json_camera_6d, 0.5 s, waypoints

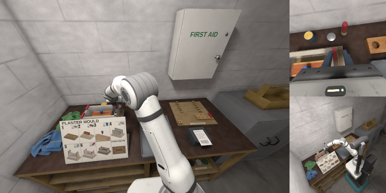R -230 56 820, -3 34 94, 100 -3 5, 35. Base. Head -5 36. Camera 704, 0 -81 -59
{"arm": {"position": [-0.230, 0.056, 0.820], "rotation": [-0.045, -0.942, 0.333, 0.998, -0.032, 0.047], "gripper": 0.035}, "base": [0.000, 0.000, 0.000], "head": [-0.086, 0.627]}

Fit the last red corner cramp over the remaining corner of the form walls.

{"arm": {"position": [-0.046, 0.059, 0.822], "rotation": [0.248, -0.918, 0.310, 0.954, 0.175, -0.244], "gripper": 0.064}, "base": [0.000, 0.000, 0.000], "head": [-0.085, 0.627]}
